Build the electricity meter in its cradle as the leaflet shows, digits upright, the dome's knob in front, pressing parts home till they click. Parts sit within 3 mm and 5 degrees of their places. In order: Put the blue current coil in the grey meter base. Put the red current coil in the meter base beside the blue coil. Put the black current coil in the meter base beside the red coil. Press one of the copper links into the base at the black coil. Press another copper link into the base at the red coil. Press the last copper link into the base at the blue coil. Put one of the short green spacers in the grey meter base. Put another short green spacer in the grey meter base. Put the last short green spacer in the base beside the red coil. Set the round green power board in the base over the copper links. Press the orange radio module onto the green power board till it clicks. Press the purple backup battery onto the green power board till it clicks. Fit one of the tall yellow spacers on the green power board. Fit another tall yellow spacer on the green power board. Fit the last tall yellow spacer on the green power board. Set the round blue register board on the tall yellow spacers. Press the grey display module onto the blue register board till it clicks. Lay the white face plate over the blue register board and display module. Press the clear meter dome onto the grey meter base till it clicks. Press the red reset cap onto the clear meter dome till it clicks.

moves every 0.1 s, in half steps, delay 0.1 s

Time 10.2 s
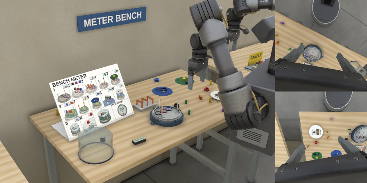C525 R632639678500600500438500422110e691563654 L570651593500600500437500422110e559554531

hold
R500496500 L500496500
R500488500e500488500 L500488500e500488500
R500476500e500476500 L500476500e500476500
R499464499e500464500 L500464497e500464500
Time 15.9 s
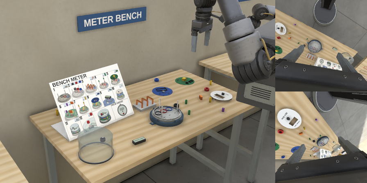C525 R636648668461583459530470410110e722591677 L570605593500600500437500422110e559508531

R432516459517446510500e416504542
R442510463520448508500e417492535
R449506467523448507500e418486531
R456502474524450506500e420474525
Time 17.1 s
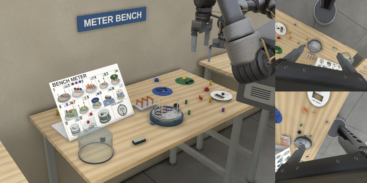C525 R615647661493598482597502474110e678569688 L570605593500600500437500422110e559509531

R501484520521478495500e470452489
R501486520518480495500e475456488
R504486517515484495500e483464490
R502488515513488495500e484470491
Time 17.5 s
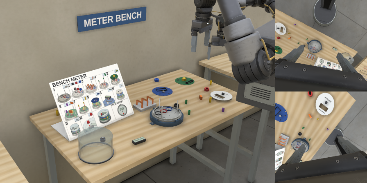C525 R615644665498600495599501489110e673560686 L570605593500600500437500422110e559509531

R502490513510492498500e487478491
R502492510507494498500e494484495
Re496490496
hold
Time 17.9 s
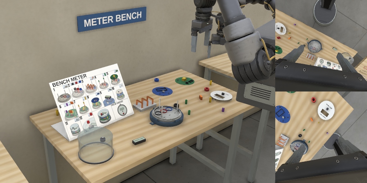C525 R615643667500600500600500494110e671556684 L570605593500600500437500422110e559508531

hold
L490506491500490500460
L479512478500476500460
L461522462500458500460
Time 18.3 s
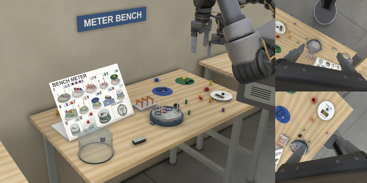C525 R616643667500600500600500494110e671556684 L568606591500600500444500417107e557509530

L447532449500442500460
L436538439500432500467
L432540435500426500500
L432540432500424500500e423532451
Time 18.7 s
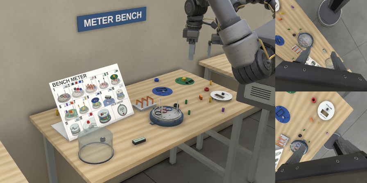C525 R615643667500600500600500494110e671556684 L556614579501600500489500401060e544512522

L433540434500424500500
L433540434499424501500e425544448
L433540434499424501500e431546445
L433542434500426500500e428556440
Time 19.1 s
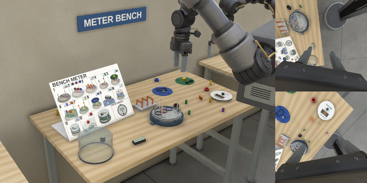C525 R615643667500600500600500494110e671556684 L542623565500600500543500410060e528521511

L432542432500424500500e432560435
L432542432499424501500e436568431
L433540434499424501500e443574429
L435540435499426501500e451570429
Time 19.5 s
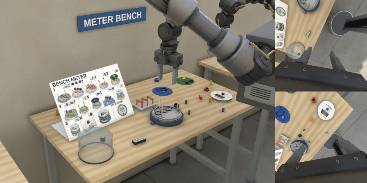C525 R615643667500600500600500494110e671556684 L527632551501600500585499447060e514536496

L433540437499426501500
L436538439499430501500
L442534445500436503500
L458526457501450501500
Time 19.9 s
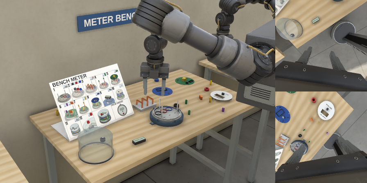C525 R615643667500600500600500494110e671556684 L514640538500600500600500496060e508547481

L472518472500468500500
L487508488499486501500
L497502497499496501500
L501498501
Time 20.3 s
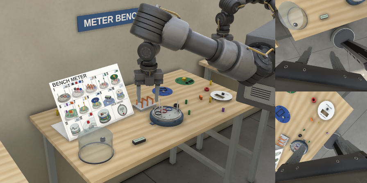C525 R615643667500600500600500494110e671556684 L510643534500600500599500511060e507550477

hold
hold
hold
R500494500 L499496499e503490500
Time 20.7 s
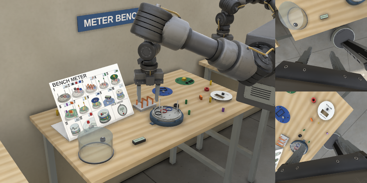C525 R615643667500600500600500494110e671556684 L510642534500600500599500511060e507550477

R500482500e500482500 L500482500e503478500
R501466501e500466500 L501464501e501464499
R503454500e500456500 L501452501e501456499
R501452499e500456500 L501452499e501454499
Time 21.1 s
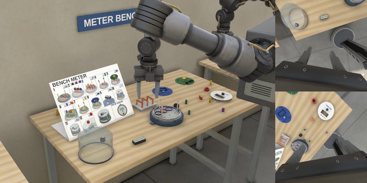C525 R616636667500600500600500494110e672550684 L510636534500600500599500511060e508543477

R500458497e497460500 L501460499e500460500
R500474500e496470502 L500476500e496470502
hold
hold
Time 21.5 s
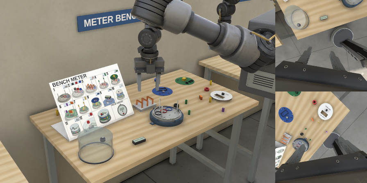C525 R616630667500600500600500494110e671543684 L510630534500600500599500511060e508537478

hold
L500496500
hold
B502500500
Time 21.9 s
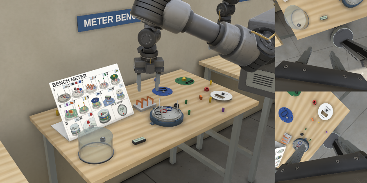C525 R616630667500600500600500494110e671543684 L510630534500600500599500511060e508537478

B510500499
B521500497
B533500494
B543500492
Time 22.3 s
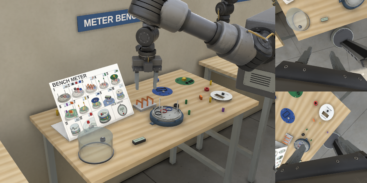C525 R611630671499600500600501493110e666543689 L505629539500600500599500510060e501537484

B552500491
B559499491
B564499490
B565499490
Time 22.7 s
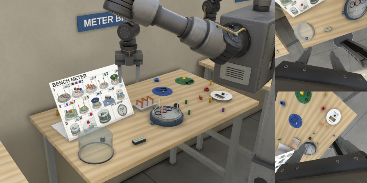C525 R596630689500600500599500490110e652543704 L485630559500600500600500507060e481537503

B566499491
B563499491
B560500492
B553500493
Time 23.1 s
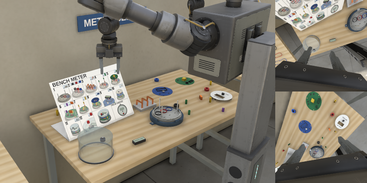C525 R578631708500600500599500487110e636543721 L464630582500600499600500505060e459537525

B546500492
B536500493
B525500496
B513500498
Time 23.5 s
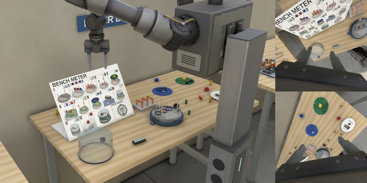C525 R568631720500600499599500486110e626543731 L452630595500600499600500503060e446537539

hold
hold
hold
hold
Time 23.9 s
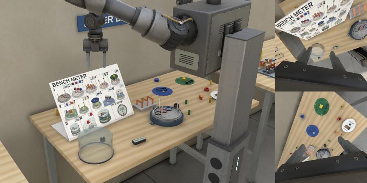C525 R569630719500600500599500485110e626543732 L453630595500600500600500503060e446537540

hold
hold
hold
hold
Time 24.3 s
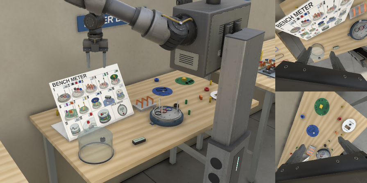C525 R568631720500600500599500485110e626543732 L452630596500600500600500503060e446537539

R501500498500500500460 L502500497
R495514506500500500460 L501512498
R486532515503500500460 L499526502e488526503
R475558529504502498460 L498542503e482542504
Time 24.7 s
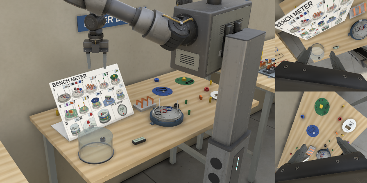C525 R568633721500600500599500485086e624545733 L453632595500600500600500503060e445539540

R465578539506502499462 L496552502
R461590544506502499500 L497548500
R460594545506502499500 L500534500
R461596548507502500500e440554506 L503516500
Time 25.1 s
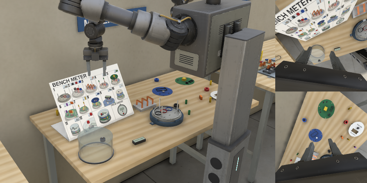C525 R560651730502600504599499484048e613556735 L452642596500600500600500503060e442546542

R461598548507502500500e444558505
R459598550507502500500e449578504
R458598548507502500500
R461598548508502499500
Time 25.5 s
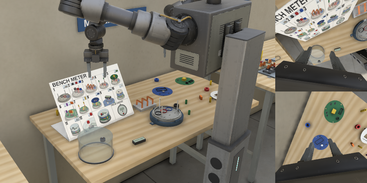C525 R552672740502600508598499482048e601570736 L452642595500600500600500503060e442546542

R459598547508502499500
R456596547509502502500
R458596548509504502500e445586476
R462592546507504500500e443588469
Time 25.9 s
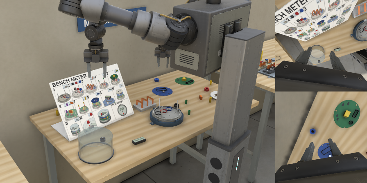C525 R543693750503599513598499480048e588587732 L452642595500600500600500503060e442546542

R464584540506502499500
R470566532507500500500
R481544521
R490520510
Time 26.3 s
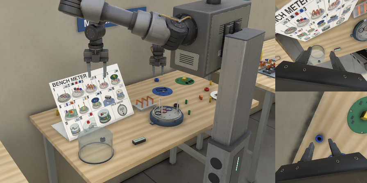C525 R537707757504599517598500480048e578600724 L452642596500600500600500503060e442546542

hold
hold
hold
R499504502492510504500
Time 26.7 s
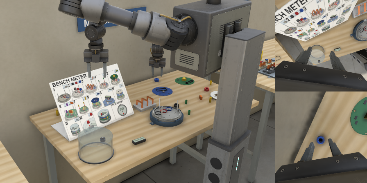C525 R537708757504598517598500480048e577601724 L452642595500600500600500503060e442546542

R498508503482520507500
R499518502477524507500
R499524502478522506500
R500528500486516505500
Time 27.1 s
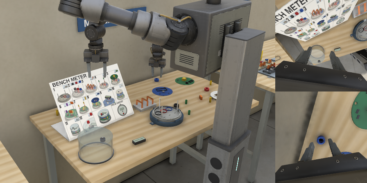C525 R536711758501600502594500465048e574607719 L452642595500600500600500503060e442546542

R500530500
R502526501
R500518500
R500510500
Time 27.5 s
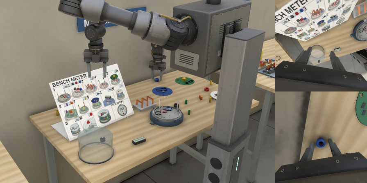C525 R536716758500600500592500462048e570614714 L452642595500600500600500503060e442546542

hold
hold
R500500500498500499460
R500498500498500499460
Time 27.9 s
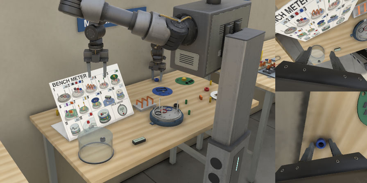C525 R536717758500600500592500462048e569616712 L452642595500600500600500503060e442546542

R500498500500500500460
R500498500502500501461
hold
hold
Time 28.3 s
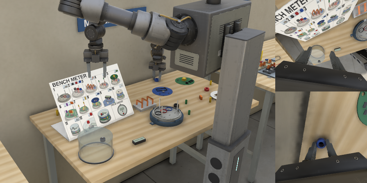C525 R536717757500600500592500462030e569615713 L452642595500600500600500503060e442546542

hold
R500500500
hold
hold
hold
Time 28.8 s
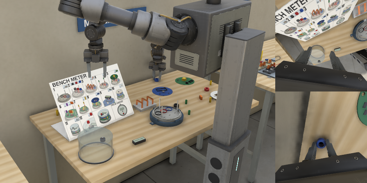C525 R536717758500600500592500462030e569615713 L452642595500600500600500503060e442546542

R502492501
R502482497498500499500
R503470482 L500500500
R504464462
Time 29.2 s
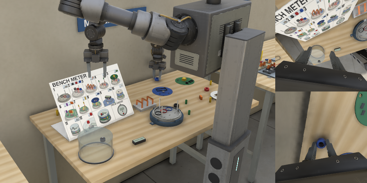C525 R536714756500600500592500462030e573611717 L452642595500600500600500503060e442546542

R505468438
R507478412
R508484395500500500500
R508488388
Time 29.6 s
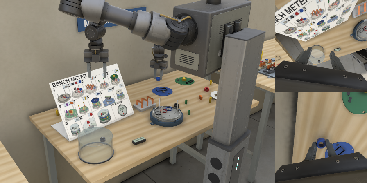C525 R538708740500600501592500462030e586604727 L452642596500600500600500503060e442547542

R509492386e523498510
R509494386e510504503
R511492387e501506498
R511492387
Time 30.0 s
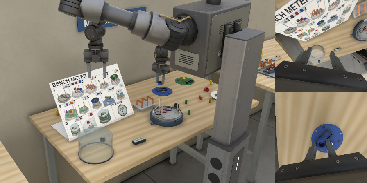C525 R540707716500600501592500462030e590605728 L452642595500600500600500503060e442547542

R511492387
R509494386
R508492388
R510492389
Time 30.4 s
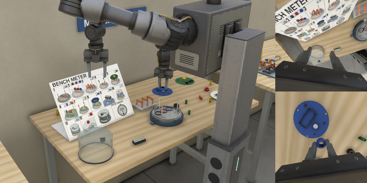C525 R542705692500600500592500462030e585609725 L452642595500600500600500503060e442547542

R510492389e450518469
R510492389e434506462
R510492389500500500500e421496455
R508492390e411488445
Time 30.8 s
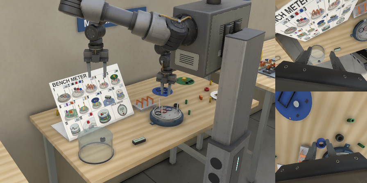C525 R544703669499600500592501462030e572610717 L452642596500600500600500503060e442546542

R508492390e412494435
R509494396e413492426
R510502412e430500431
R507508435
